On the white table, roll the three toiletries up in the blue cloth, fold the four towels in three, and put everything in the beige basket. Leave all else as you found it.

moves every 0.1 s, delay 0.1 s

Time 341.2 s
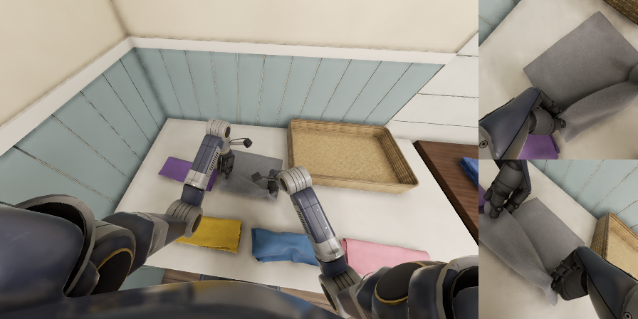C555 R535650317492598482509519598000t514536624i521550625m504545624r488547622l472549609e569626236 L490650334491578438480437425000t515462626i520448626m504449626r488453622l472451610e460620280 E508555

Re503499503
R500500500500500500500 L500500499
hold
hold
R501500501499501500500 L500500502
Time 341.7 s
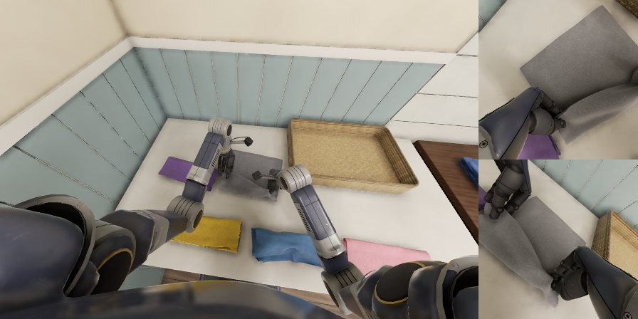C555 R536651318491598481509520598000t514536624i521550625m504545624r488547622l472549609e570626237 L490651335490575435480434427000t514462626i520448626m504449626r488453622l472451610e460619282 E508555

R502501504498502500500 L501500505
R502502506498503500500 L502499507
R502502506499503500500 L502499507
R502502506499503500500 L502499506501501500500
R502501505499503500500 L501499505
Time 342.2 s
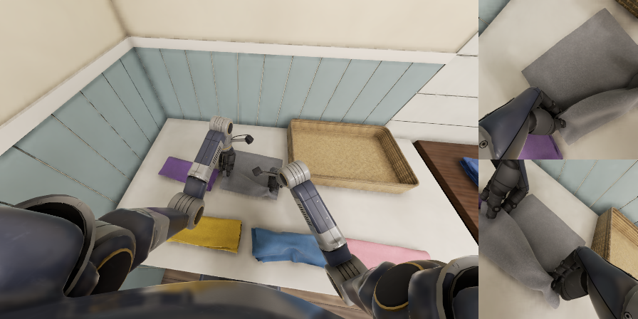C555 R536652320490597478513523596000t514536624i521549625m504545624r488547622l472549609e574625243 L491652339490575435480434427000t514462626i520448626m504449626r488453622l472451610e461617285 E508555

R501500502499502500500 L500499503
hold
L500500499
hold
Rl500501500 Lr500499500
R500500501t502506498i500497499m500506501r499506501l498506501 Lt501488496i500505498m500499499r499493501l499495501
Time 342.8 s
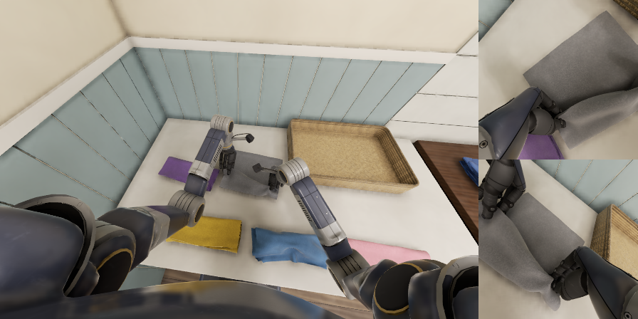C555 R537652322490597477515524596000t513536624i521549625m504545624r488547622l472549609e575624244 L491652340489576435480435427000t514462626i520448626m504449626r488453622l472451610e462617286 E508555

R500500502t502494500i500512501m499516502r499515501l498516501 L499499500t501504498i501491500m500489500r499480502l498483501
R501500503500501500500t502486500i500521500m499524502r499526502l500522500 Lt500515498i500483500m500485500r499480500l499475500
R501500503t502485501i499521500m500518501r500516499 L500499500501500500500t500518499i500481499m500481500r501487499l501482499
R501500503500501500500m500513500r501507498 L500499500m500488500r501493498l501492499
R501500503t500496500i500505500r501504498l501505499 L500499500501499499500t500505500r501494499l501497499
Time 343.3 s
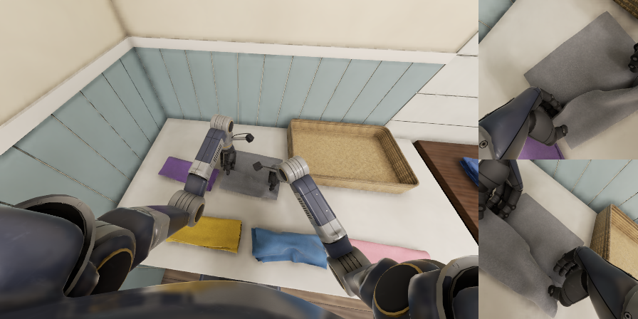C555 R537652324489597477517524596033t515522625i521571626m504569626r487569622l471572610e576623246 L491651340489576436480435427034t515478624i521429625m504429625r487432622l472427610e462617286 E508555

R501500503500501500500m500503500 L500498501
R501500503r500503500l501502500 L500499500501500500500
R501500503500501500500 L500499500
R501500503 L500499500501500500500
R500500502501501500500
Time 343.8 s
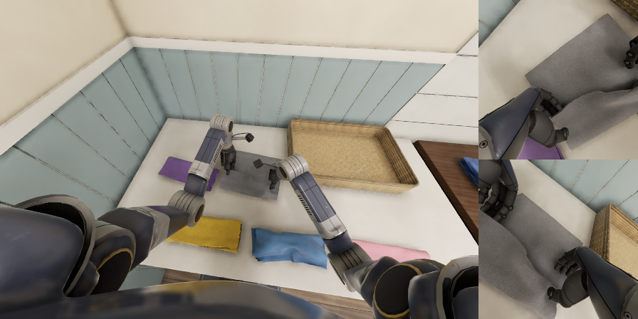C555 R538653326489597477518525595036t515521624i521572626m504572625r487573621l472575609e577623248 L491651341490577437480436426037t515479624i521427625m504427626r488427621l472426609e461617286 E508555

R500499501
R500499500
hold
hold
R501498503 L501498504504500499500
R502497507501500499500 L502496510507500498500
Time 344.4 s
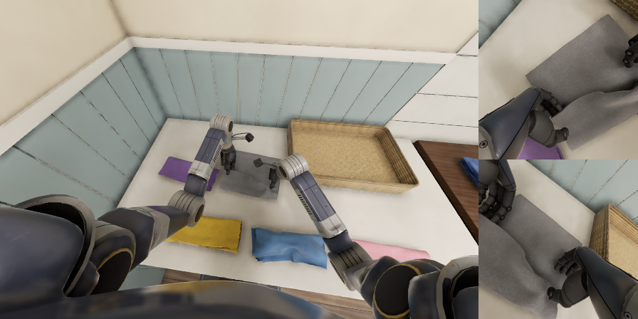C555 R538653327489597478519524595037t515521624i521572626m504572625r487573621l473575609e577622249 L491651341490578438480437425037t515479624i521427625m504427626r488427621l472426609e461617286 E508555

R503495510502500499500 L502495513509500497500
R503494512502500499500 L503494514511500497500
R503492513503499498500 L503493512512500497500
R503491512505498498500 L502492510512501496500
R503490511505499499500 L502491509513501496500
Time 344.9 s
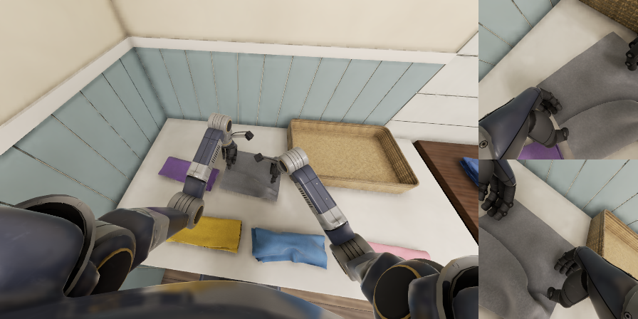C555 R540650333491598481519520596036t515521624i521572626m504572625r487573621l473575609e579620254 L493649349494588452477452415037t515479624i521427625m504427626r488427621l472426609e461618284 E508555

R502489511505499499500 L502490508513501497500
R501489510505498498500 L501490506512501497500
R501490508504498498500 L501491504510500497500
R501492506503499499500 L500493502508500498500
R501494504502500500500 L500494501506500498500
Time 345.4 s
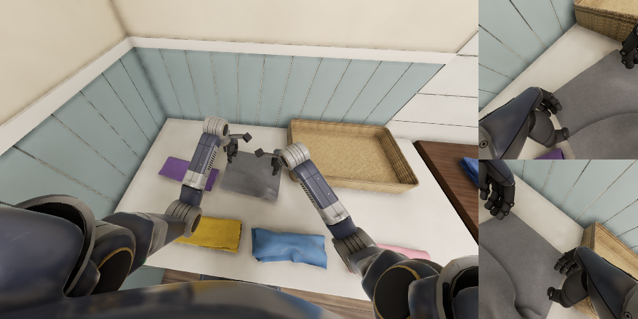C555 R541644339495599490516511598036t515521624i521572626m504572626r487573621l473575609e581619257 L494644354500596473473474407037t515479624i521427625m504427626r488427621l472426609e459621279 E508555

L500496500
R500498499501500500500
R500499499
hold
Rt500503500i500497500m500498500r500497500l500498500 Lt500498500i500503500m500503500r500502500l500502500
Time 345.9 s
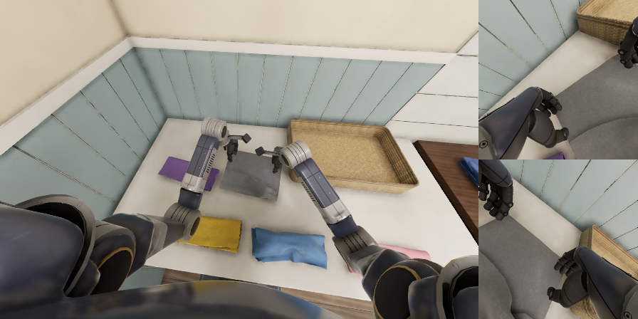C555 R542643341495600492516509598036t515521624i521572626m504572626r487573621l473575609e581618258 L495643355502598478473480406037t515479624i521427625m504427626r488427621l472426609e458621278 E508555

R499499494t500505499i500496499e502500497 L500500501501500500500t500495499i500501500m500502499
R498499488501501499500t500502500i500498500l500498500e500502492 L500500503502500500500t500498500i500502500m500502500
R496499483t500503499i500497499m500499499 L501500505503500500500t500496500m500501500
R496500480502501499500t499499501i500501500m500499500 L501500506504501500500t500501500
R496500480502501499500i500501500 L502500507504501500500t500501500
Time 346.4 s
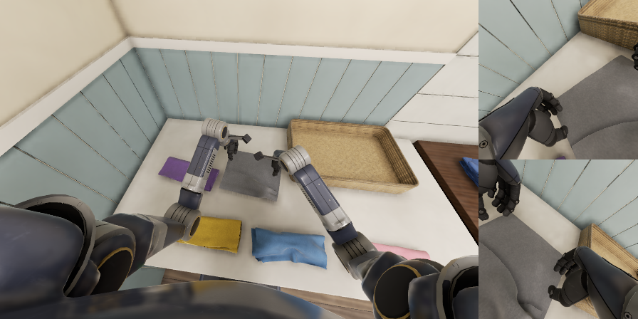C555 R541643335496600493517507598029t516525624i521568625m504570625r487570621l472573609e581620254 L495643357502598482473483405030t515475624i521430625m504430625r488429621l472427609e458621278 E508555

R496500480501501499500 L501500507504500500500
R497500480501501499500 L502501507504500500500
R497500480502501499500 L502502507504500500500
R497502479502501499500e482509473 L502502508505500499500
R496503479502501499500e470509466 L502502508506500499500
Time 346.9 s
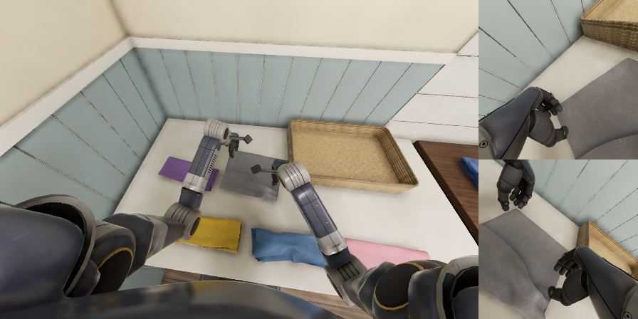C555 R539643324497600498520503598031t515523625i521570625m504569625r487570621l472573609e571626238 L496644363502599490472491404031t515476624i521430625m504430625r488429621l472427609e458621278 E508555

R497505482502502499500 L501502506506500499500
R496505486503502499500e426500456 L501503505505500499500
R497506487e429491461 L501504505505500499500
R498512488501501499500e454488471 L501505505504500499500
R500515492 L501505505503500500500
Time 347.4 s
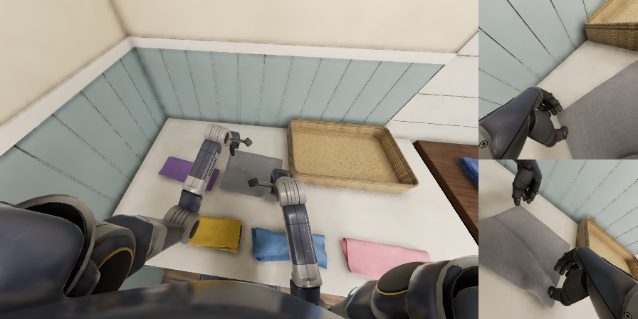C555 R538647317498600501522499598031t515523625i521570625m504569625r487570621l472572609e543626220 L498646367504600499472500404031t515476624i521430625m504430625r488429621l472427609e458622276 E508555

R500517495 L501505504502500500500
R500515497 L501503502
R500511497 L500502500
R500507498
R500504499
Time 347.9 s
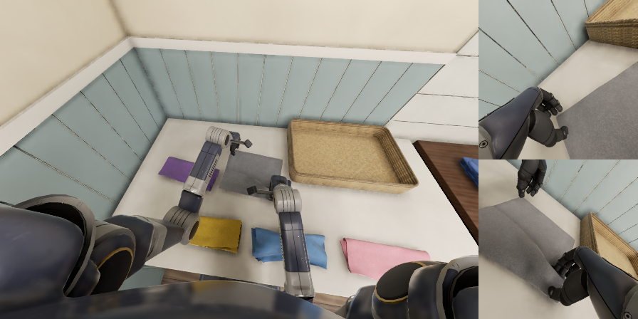C555 R537655315499600501523499597031t515523625i521570625m504569625r487570621l472573609e534622213 L498648368504600501472502404031t515476624i521430625m504430625r488429621l472427609e458622275 E508555

R500501499
hold
hold
R500500500t500495500i500505500m500506500r500506500l500505500
R500500502501500500500t500487499i500514500m501517499r500513500l500513500
R501500503t500484499i500516500m501519499r500517500l500515500
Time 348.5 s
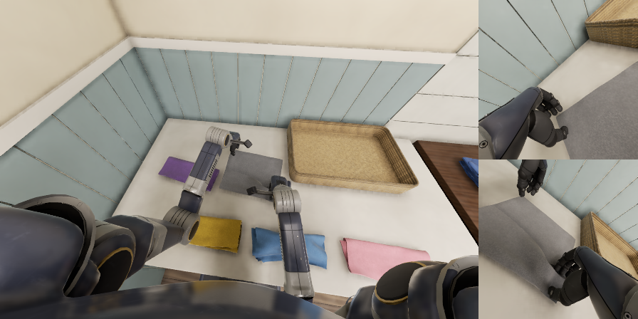C555 R537655315499600502523499597033t515522625i521571625m504571625r487571621l472574609e534622213 L498648368504600501472502404031t515476624i521430625m504430625r488429621l472427609e458622275 E508555

R501499502t500488500m500517499r500512500
R501499502m500506500
R501500502m500499501l500501500
R501500502
R501499502
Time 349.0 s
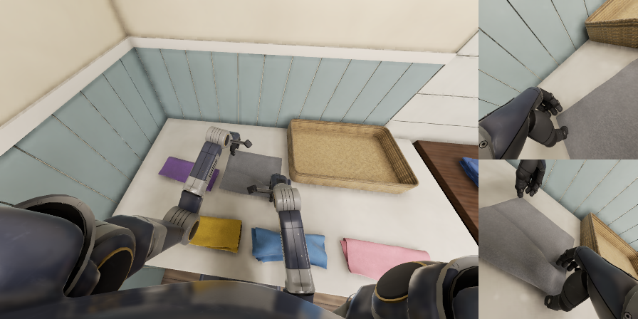C555 R538655317499600502523498597067t515506625i521587625m504589625r487588621l472589609e536623215 L498648368504600501472502404031t515476624i521430625m504430625r488429621l472427609e458622275 E508555

R501500502l500501500
R500500502
R500499503
R501499502m499500500
hold
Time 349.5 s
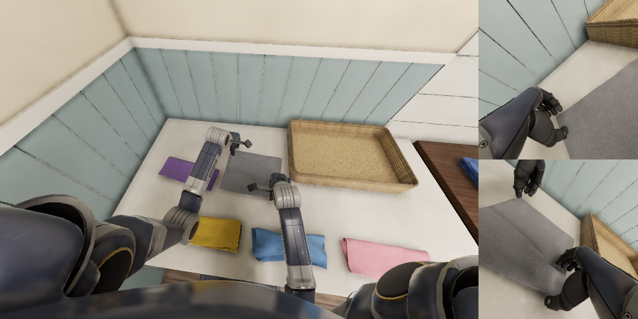C555 R538655319499600502523498597066t515506625i521587625m504587625r487588621l472590609e538624217 L498648368504600501472502404031t515476624i521430625m504430625r488429621l472427609e458622275 E508555

R500500500
hold
hold
R501493499
R501486499
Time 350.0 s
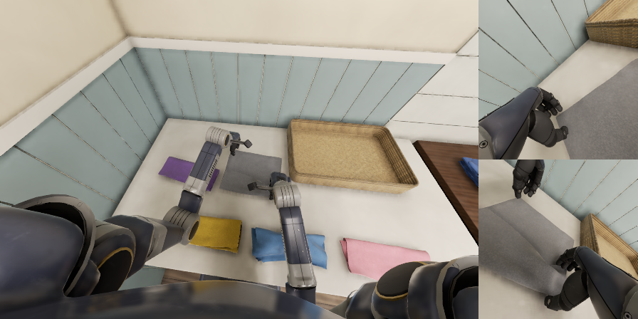C555 R538655319499600502523498597066t515506625i521587625m503587625r487588621l472590609e539625217 L498648368504600501472502404031t515476624i521430625m504430625r488429621l472427609e458622275 E508555

R501482500
R500482502
R501487505500499500500
R502493507
R503496511500499500500e563501535
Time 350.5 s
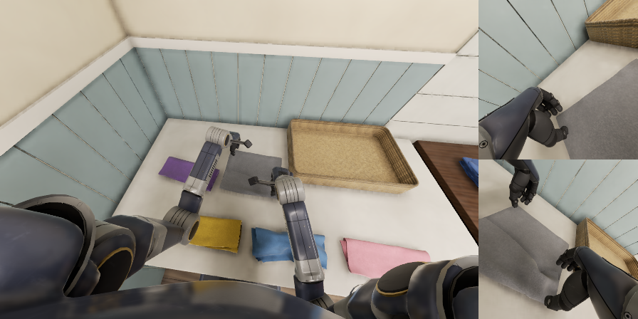C555 R539646321499600502522498598066t515506625i521587625m503587625r487588621l472590609e554628226 L498648368504600501472502404031t515476624i521430625m504430625r488429621l472427609e458622275 E508555

R504496515500499499500e564495541
R504496519500498500500
R503497521
R503497518500499500500
R502498514
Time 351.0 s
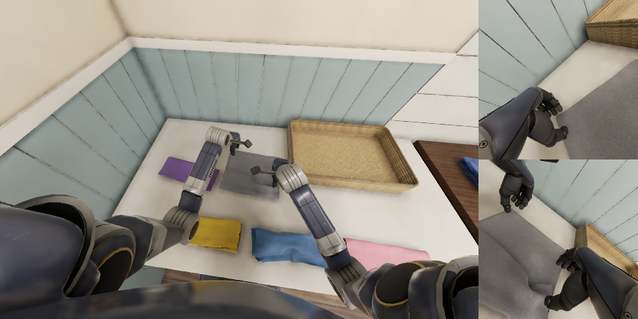C555 R540645330500600502520498598066t515506625i521587625m503587625r487588621l472590609e574625242 L497648368504600501472502404031t515476624i521430625m504430625r488429621l472427609e457622275 E508555

R501499508
hold
hold
hold
hold
